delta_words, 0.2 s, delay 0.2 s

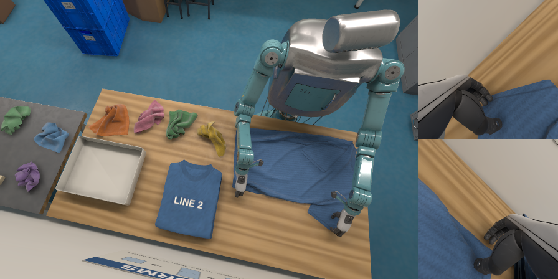R 149 1185 201, 0 100 0, -20 0 -98, 44, tips 15 17 124, 22 76 125, 4 77 125. L 599 1186 25, 0 100 -1, 20 1 98, 40, tips 15 -19 124, 21 -73 125, 4 -74 125. Base. Camera 1982, -1 93 37, 100 1 0

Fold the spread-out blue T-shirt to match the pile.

R down 4 tipaway 0 close 7t500504500i500494500m500497499 L down 5 away 1 tipaway 0 close 40t503468491i499521495m500513497 B500500500
